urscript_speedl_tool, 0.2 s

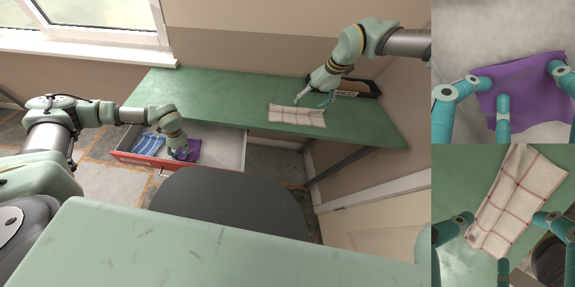R 383 394 484, 4 98 20, -17 21 -96, 84, tips 0 -49 147, 43 25 147, -43 25 147. L -164 595 350, 0 100 0, -4 0 100, 55, tips 0 70 146, 22 -13 146, -10 -6 147. Base. Head 10 56. Camera 1244, 0 83 56, 100 0 0

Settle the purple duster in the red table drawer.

speedl(in_tool([0.000, 0.000, 0.000, 0.00, 0.00, 0.00]), a=5) # right
rq_move(104) # right
set_thumb([0.000, 0.000, 0.000]) # right
set_index([0.000, 0.000, 0.000]) # right
set_middle([0.000, 0.000, 0.000]) # right
speedl(in_tool([0.026, 0.008, -0.092, 0.00, 0.01, 0.13]), a=5) # left
rq_move(155) # left
set_thumb([0.000, 0.000, 0.000]) # left
set_index([0.000, 0.000, 0.000]) # left
set_middle([0.000, 0.000, 0.000]) # left
set_base([0.000, 0.000, 0.00])
set_head([0.00, 0.00])
